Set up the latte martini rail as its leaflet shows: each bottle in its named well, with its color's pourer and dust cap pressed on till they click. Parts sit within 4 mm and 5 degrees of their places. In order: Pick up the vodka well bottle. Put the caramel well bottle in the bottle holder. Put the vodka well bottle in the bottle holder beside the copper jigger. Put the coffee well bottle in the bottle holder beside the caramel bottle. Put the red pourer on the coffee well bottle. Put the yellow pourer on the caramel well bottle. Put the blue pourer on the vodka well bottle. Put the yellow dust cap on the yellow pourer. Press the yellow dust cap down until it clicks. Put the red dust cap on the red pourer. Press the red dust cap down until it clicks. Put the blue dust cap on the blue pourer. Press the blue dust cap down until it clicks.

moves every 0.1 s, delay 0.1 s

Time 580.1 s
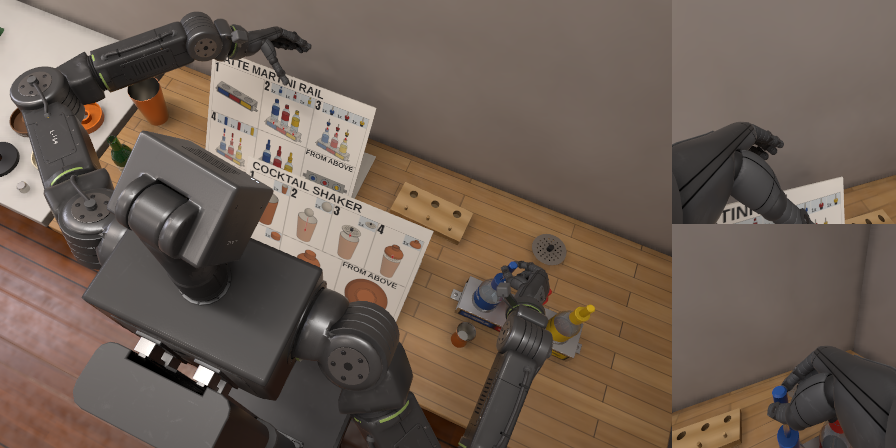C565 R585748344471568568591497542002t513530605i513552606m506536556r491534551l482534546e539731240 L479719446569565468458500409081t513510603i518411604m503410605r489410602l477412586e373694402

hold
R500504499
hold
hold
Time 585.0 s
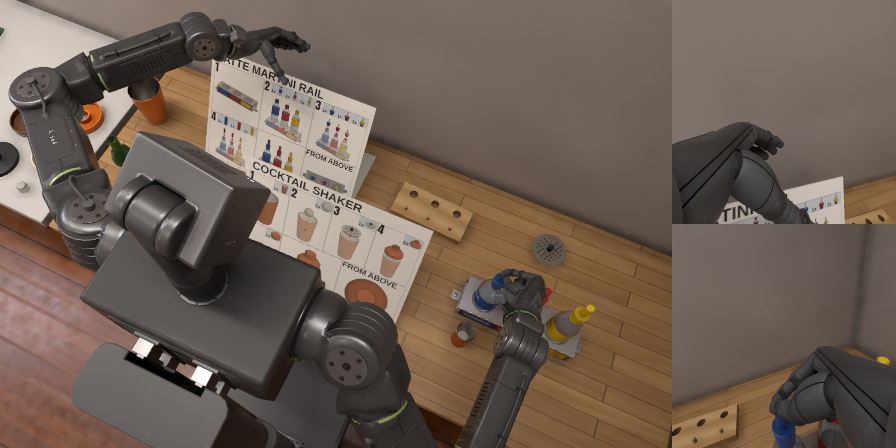C565 R585753343471567568591496542000t514534605i515541605m506537559r492533553l482533548e538731239 L478719446570564468458500409081t513510603i518411604m503410605r489410602l477412586e373694402

Rm500500497r500500498l500500498
Rr500500498
Rm500500498r500500498l500501498
Rm500500498r500501498
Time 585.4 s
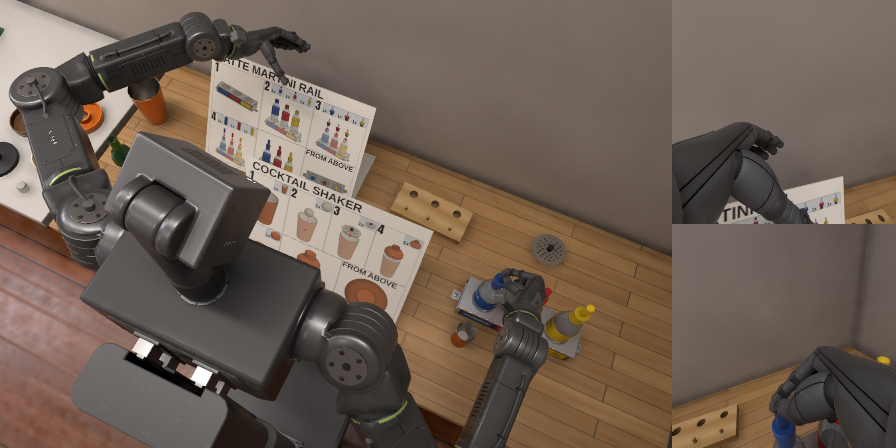C565 R585753343472567568591496542000t514534604i515541605m506537556r492533550l482533546e538731239 L478719446570564468458500409081t513510603i518411604m503410605r489410602l477412586e373694402

R500504499i502483492
R500495498t500511495i501490495m500500501r500500501l500499500
R501485496500499500500t499496499i498508501m500500505r500500503l500500501
R506477488t499486500i499511500m500500508l500499505
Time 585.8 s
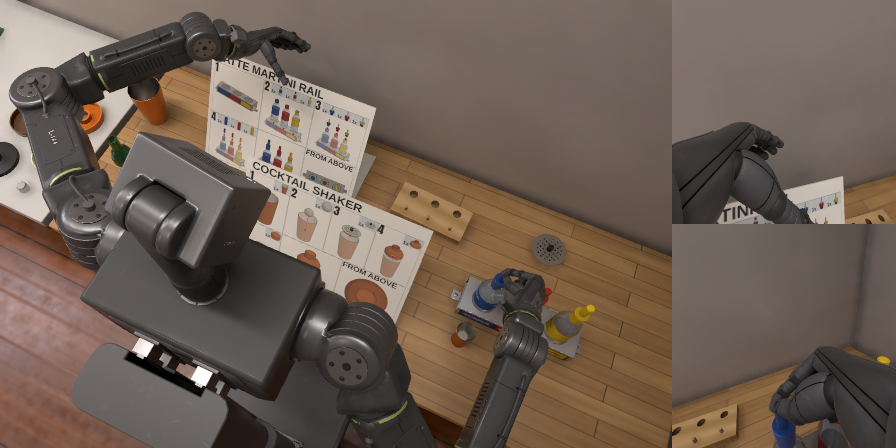C565 R585753343471567568591496542000t514535604i515542605m506537554r492534549l482534544e538731239 L478719446570564468458500409081t513510603i518411604m503410605r489410602l477412586e373694402

R510471480t500496501i498506501m500499506r500500506
R512462480500498500500t500495501i498506500m500500504
R514451488500495501500t500494500i498509500
R514440498501493502500t500487500i499514499l500500501
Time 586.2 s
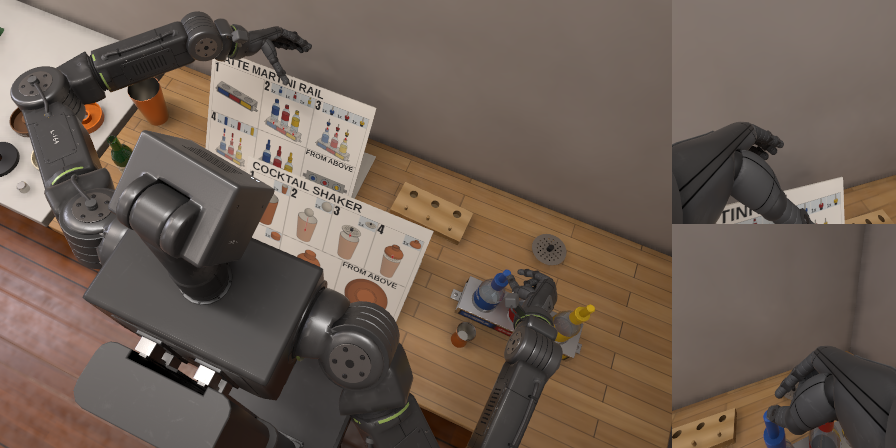C565 R588745339471567568590496543003t513527605i514550606m506536562r492534555l482533549e539726236 L479719446569565468458500409081t513510603i518411604m503410605r489410602l477412586e373694402

R515434505501492503500t500483500i500518500
R514431508501492503500t500482500i500518500
R513431508501492502500t500481500i500518500
R511434507501492502500t500481500i500515500e536476516
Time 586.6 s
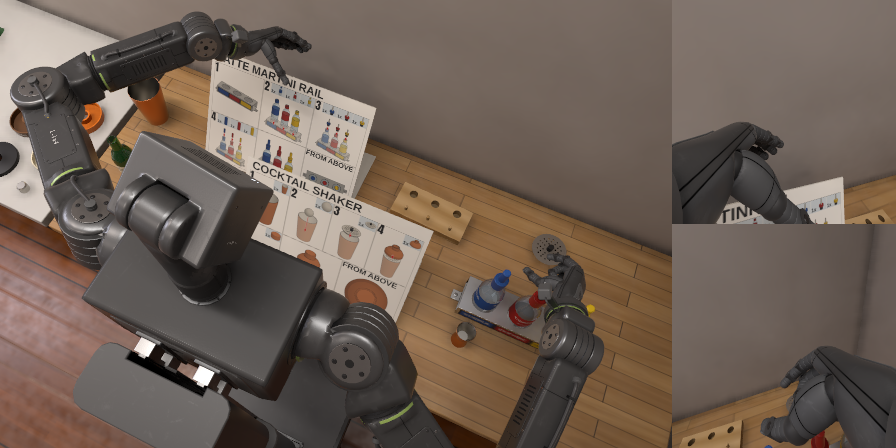C565 R592726339464566566587498550028t513511605i513569606m506536562r492534556l482533550e549719238 L479719446569565468458500409081t513510603i518411604m503410605r489410602l477412586e373694402

R510440507501493502500t500484499i500514499e534475517
R507451506501494502500i500509498e527478514
R506463505501496501500
R503477503
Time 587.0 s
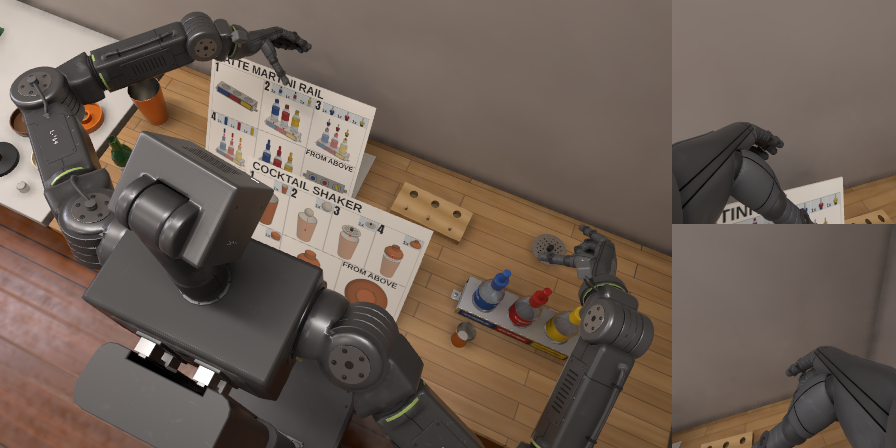C565 R596707342457565563583500556057t513491604i513586605m506536562r492534556l482533550e559712243 L479719446569565468458500409081t513510603i518411604m503410605r489410602l477412586e373694402

hold
hold
hold
hold
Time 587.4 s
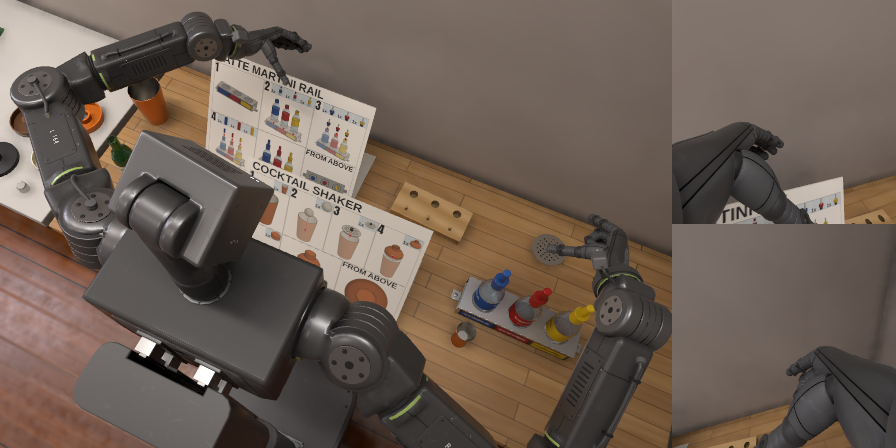C565 R597702343456565562582500558059t513490603i513587605m506536562r492534556l482533550e562709245 L479719446569565468458500409081t513510603i518411604m503410605r489410602l477412586e373694402

hold
R499500499500499500500
hold
hold
R499499499500500500500
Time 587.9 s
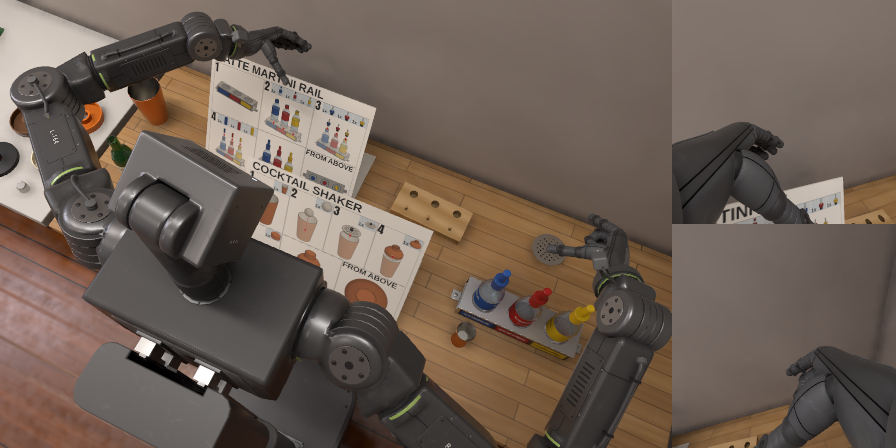C565 R597702343455564562581500558059t513490603i513587605m506536562r492534556l482533550e562709245 L479719446569565468458500409081t513510603i518411604m503410605r489410602l477412586e373694402

hold
hold
hold
hold
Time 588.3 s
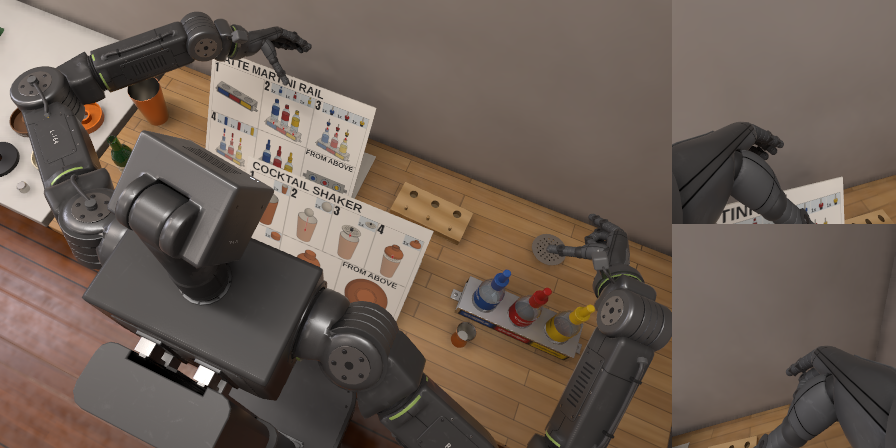C565 R597702343455564562581500558059t513490603i513587605m506536562r492534556l482533550e562709245 L479719446569565468458500409081t513510603i518411604m503410605r489410602l477412586e373694402

hold
hold
hold
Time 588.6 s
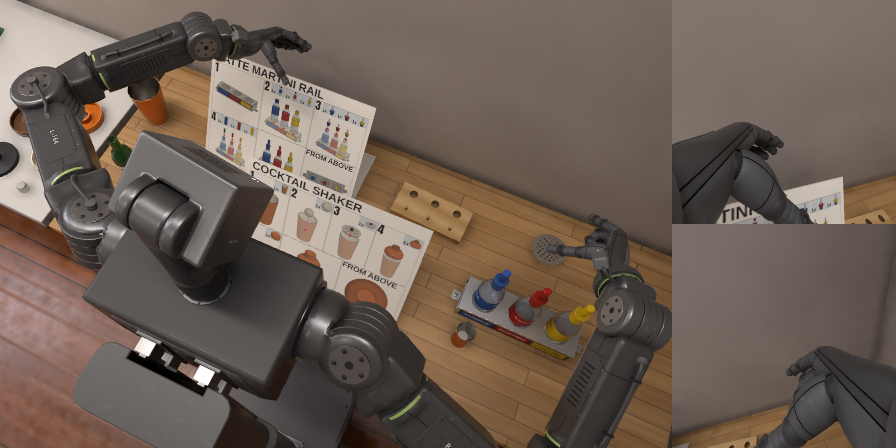C565 R597702343455564562581500558059t513490603i513587605m506536562r492534556l482533550e562709245 L479719446569565468458500409081t513510603i518411604m503410605r489410602l477412586e373694402

hold
hold
hold
hold
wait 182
done
